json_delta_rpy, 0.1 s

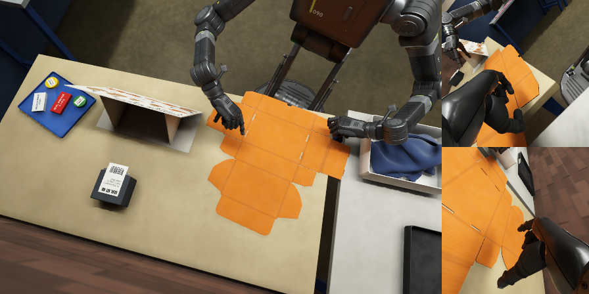R 535 -114 918, 36 15 -92, -4 99 14, 72, tips 15 -12 123, 15 105 124, 6 44 74, -10 40 66, -21 39 60. L 293 239 836, 6 -19 -98, -6 98 -19, 19, tips 16 -23 107, 17 -70 106, 6 -44 73, -10 -40 64, -21 -39 58. Base. Camera 866 85 1818, -26 -19 -95, -54 84 -2

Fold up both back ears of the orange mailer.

{"left": {"position": {"x": 2.1, "y": 0.9, "z": -10.8}, "grip": 0.28, "index": {"index_x": -0.2, "index_y": -1.1, "index_z": 0.7}}}
